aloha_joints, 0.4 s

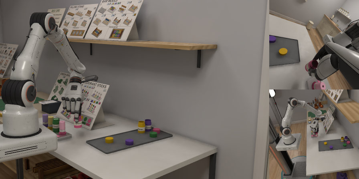R joints -37 28 106 -43 101 136, 418 187 131, -1 -3 -100, -58 -82 3, 19, tips 22 38 176, 21 95 178, 10 63 91, -14 59 81, -31 59 73. Torso joints 517. Base. Camera -337 -1416 626, 57 80 -19, 82 -58 1
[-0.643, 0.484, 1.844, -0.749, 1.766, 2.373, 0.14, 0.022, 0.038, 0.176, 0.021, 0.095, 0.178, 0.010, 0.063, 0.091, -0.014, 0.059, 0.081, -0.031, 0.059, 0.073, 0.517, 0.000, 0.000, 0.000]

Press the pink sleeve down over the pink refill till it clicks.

[-0.795, 0.472, 1.766, -0.717, 1.916, 2.397, 0.04, 0.024, 0.063, 0.170, 0.025, 0.072, 0.171, 0.010, 0.064, 0.090, -0.015, 0.062, 0.079, -0.030, 0.059, 0.072, 0.517, 0.000, 0.000, 0.000]
